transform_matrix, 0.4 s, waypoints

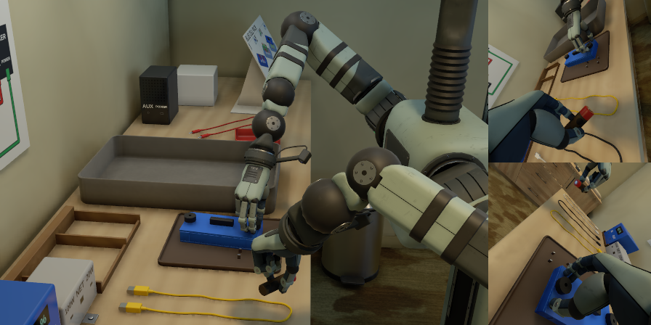R 395 -29 47, -1 -1 -100, 45 89 -1, 38, tips 12 14 104, 20 65 105, 5 64 105, -8 34 54. L 380 267 111, 0 0 -100, -64 77 0, 5, tips 12 -27 104, 13 -52 105, 5 -38 53, -8 -37 47. Base. Camera 470 987 630, -5 -91 -40, -100 5 1
right matrix: -0.891 0.454 -0.010 0.395 0.454 0.891 -0.010 -0.029 0.004 -0.013 -1.000 0.047; gripper: 0.038; thumb: 0.012 0.014 0.104; index: 0.020 0.065 0.105; middle: 0.005 0.064 0.105; ring: -0.008 0.034 0.054
left matrix: -0.770 -0.638 -0.001 0.380 -0.638 0.770 -0.001 0.267 0.001 0.000 -1.000 0.111; gripper: 0.005; thumb: 0.012 -0.027 0.104; index: 0.013 -0.052 0.105; middle: 0.005 -0.038 0.053; ring: -0.008 -0.037 0.047
base: 0.000 0.000 0.000

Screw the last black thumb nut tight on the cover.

right matrix: -0.929 -0.371 -0.003 0.396 -0.371 0.929 -0.006 -0.030 0.005 -0.005 -1.000 0.047; thumb: 0.013 0.014 0.104; ring: -0.008 0.034 0.056
left matrix: -0.770 -0.638 -0.002 0.380 -0.638 0.770 -0.001 0.267 0.002 0.000 -1.000 0.111; gripper: 0.000; thumb: 0.015 -0.043 0.098; index: 0.016 -0.037 0.099
